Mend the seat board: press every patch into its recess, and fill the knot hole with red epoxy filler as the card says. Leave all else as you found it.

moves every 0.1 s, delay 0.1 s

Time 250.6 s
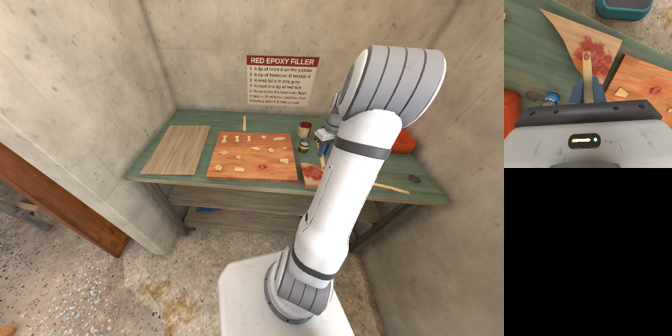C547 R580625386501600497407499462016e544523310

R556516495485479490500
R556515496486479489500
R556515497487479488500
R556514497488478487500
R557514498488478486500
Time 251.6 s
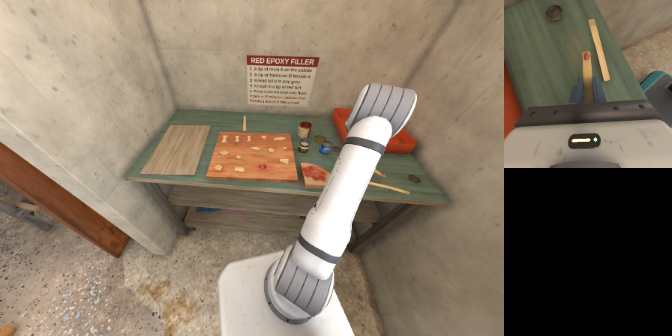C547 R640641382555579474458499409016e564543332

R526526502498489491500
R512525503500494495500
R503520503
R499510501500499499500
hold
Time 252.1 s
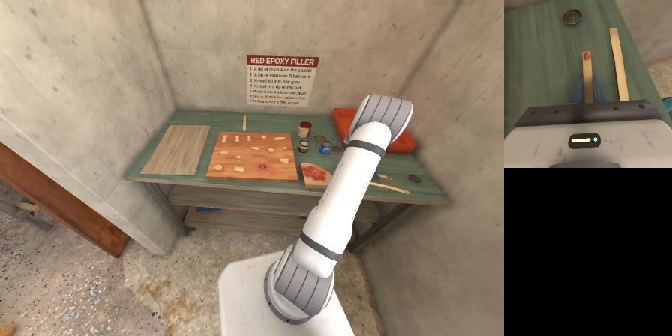C547 R650652382567572480471500404016e571550336

hold
hold
R500500501500499500516
hold
hold
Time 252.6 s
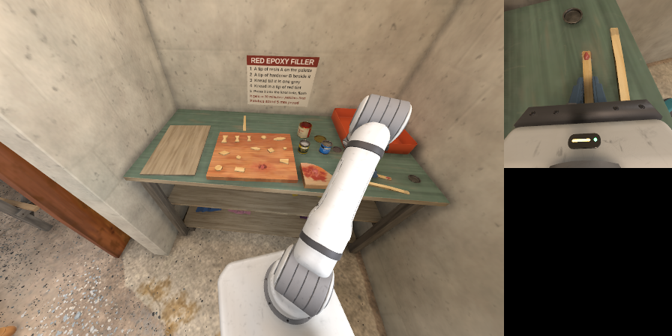C547 R650653382568571480472500404020e570550336

hold
hold
hold
R500496499
R500489499
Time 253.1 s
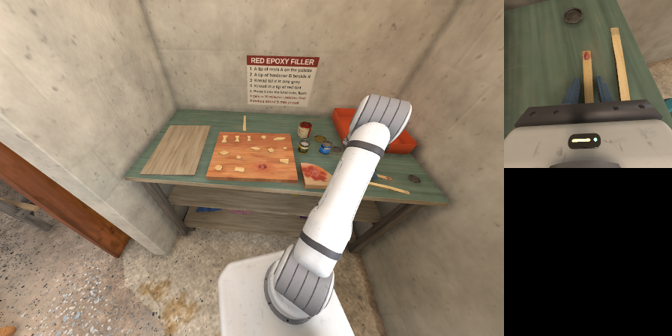C547 R650653382568571480472500404032e570550336

R499479499501501502508
R497469498502501504500
R494462496502500507529
R490458493503500512500
R488459492504500515534
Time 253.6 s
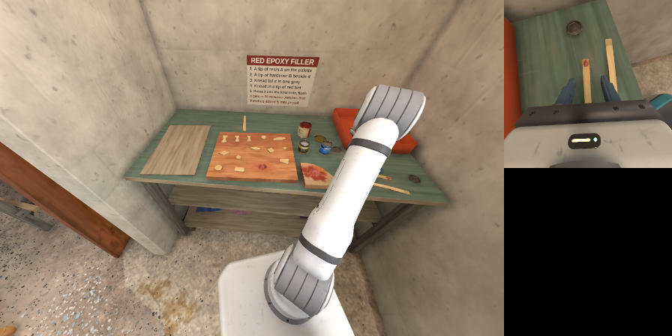C547 R648638381562577482472500404053e568543330

R489463492504500515500
R490470494503500512524
R493479496502500509500
R496488498502500505500
R499496499
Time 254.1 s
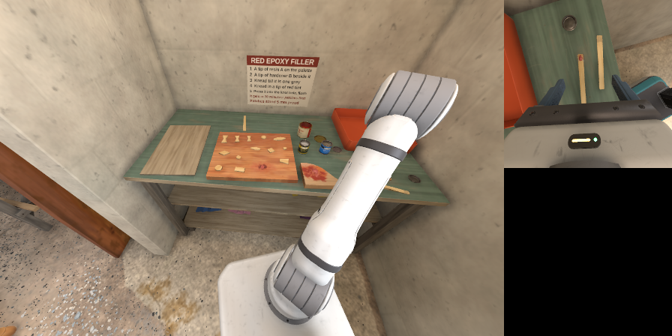C547 R643622378544589487472500404090e564533319

R500499500500500501500
R500500500
hold
hold
hold
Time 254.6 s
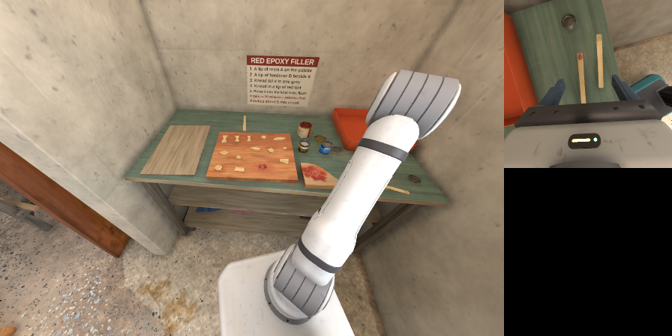C547 R642622378543590488472500404090e564533318

hold
hold
hold
hold
hold
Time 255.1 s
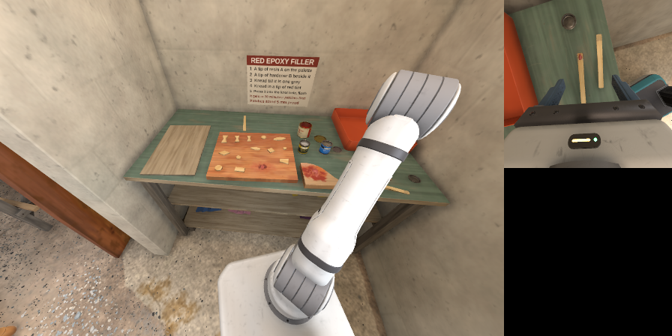C547 R642622378543590488472500404090e564533318

hold
hold
hold
hold
hold
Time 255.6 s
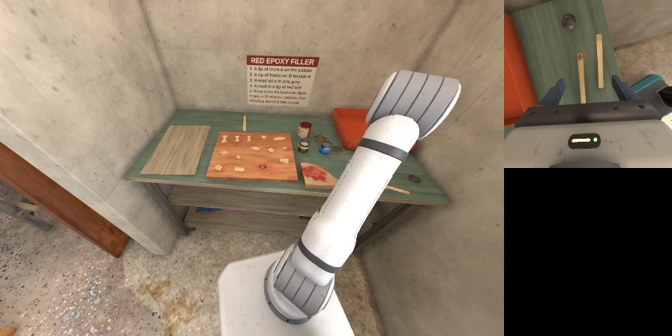C547 R642622378543590488472500404090e564533318

done
